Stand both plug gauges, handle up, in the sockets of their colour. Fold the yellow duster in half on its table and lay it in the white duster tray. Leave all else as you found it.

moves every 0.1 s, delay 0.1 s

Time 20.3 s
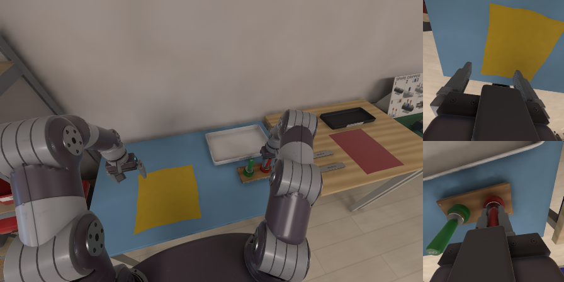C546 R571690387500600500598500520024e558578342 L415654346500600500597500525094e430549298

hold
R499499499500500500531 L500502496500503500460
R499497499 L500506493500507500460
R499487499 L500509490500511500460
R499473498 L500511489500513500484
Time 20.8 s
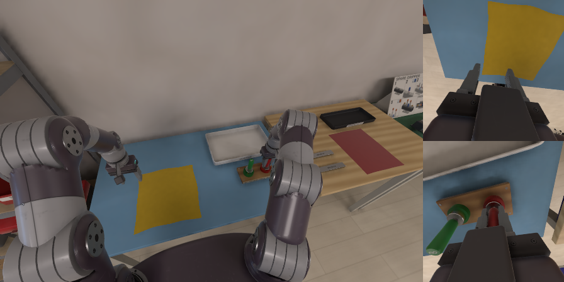C547 R571689386500600500598500520024e557577342 L415657344500600500599500516049e430549298

R499456497 L500512487500515500500
R498450492500499500518 L500513486500516500500
R496464475499494500500 L500513485500516500500
R492484458499488500500 L500513486500516500500
R481501452499484500500 L501513487500516500500
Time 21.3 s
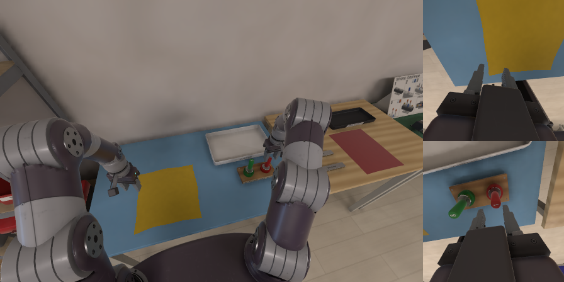C546 R570671381500600500597500526042e556564335 L416663338500600500600500490042e430550299

R469509456499483500500 L501514487500516500500
R458513463499482501500 L500514487500516499500
R452514470499482501500 L500514486500516499500
R449514473499481501500 L501514486500515500500
R449514473500480500500 L501514486500516500500
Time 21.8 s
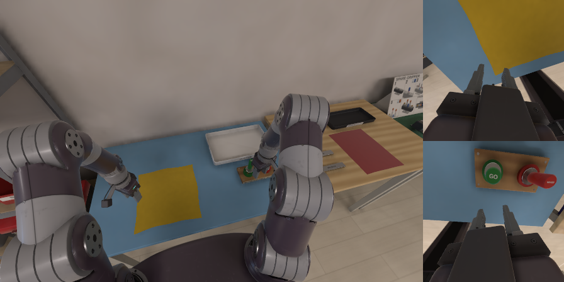C546 R549677360500600500582500557042e545557328 L416672331500600500591500459042e428553300

R452513474500480501500 L501513487501516500500
R454512476500480501500 L501513486501516500500
R456512477500480501500 L502513486500516500500
R458512478499480501500 L501513487500516500500
R460511478499480501500 L501514487500516500500
